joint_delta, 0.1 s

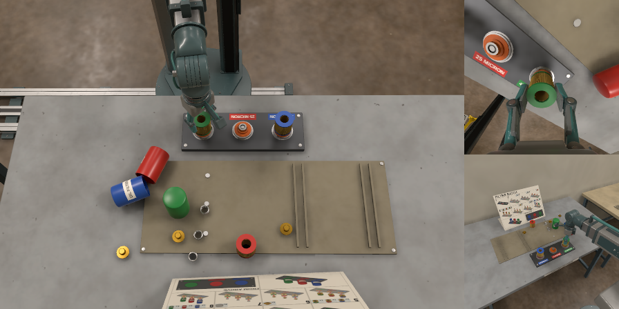R joints -7 86 30 24 0 -87 -33, 559 62 72, 0 0 -100, 64 -77 0, 47. Torso joints 698. Base. Camera 1167 167 1167, -42 -2 -91, 0 100 -2

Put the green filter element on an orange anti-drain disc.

R500499500500500501500512
